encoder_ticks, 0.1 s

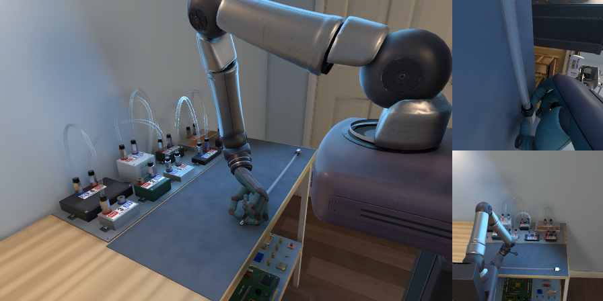R joints 1 73 -23 100 45 74 100, 329 1 4, 5 75 -66, -99 -3 -12, 9, tips 17 30 106, 18 63 108, 7 44 74, -10 40 66, -21 39 59. Torso joints 754. Base. Camera 82 497 451, 46 -79 -40, -87 -49 -3
2062,2884,1790,3182,2563,2887,3186,9,17,30,106,18,63,108,7,44,74,-10,40,66,-21,39,59,754,0,0,2048

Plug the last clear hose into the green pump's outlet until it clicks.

2062,2884,1791,3182,2564,2887,3186,4,18,33,104,19,59,106,7,44,74,-10,40,65,-21,39,59,754,0,0,2048
